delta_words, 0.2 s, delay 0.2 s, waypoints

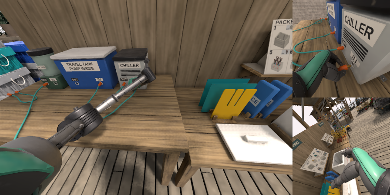R 462 -105 17, 33 39 86, 92 7 -38, 96, tips 15 -12 123, 21 106 124, 4 106 125, -13 107 122, -28 104 102. L -86 364 588, 8 81 58, 99 -1 -13, 4, tips 16 -34 124, 16 -61 125, 7 -45 62, -10 -43 55, -22 -42 51. Base. Head 20 30. Camera 424, -3 62 78, 100 6 0

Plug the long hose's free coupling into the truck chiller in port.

R right 0 tipaway 0 L left 3 up 2 away 4 ccw 3 close 4t507466483i507534481m499500500r500500500l500500500 B500500500 E495498
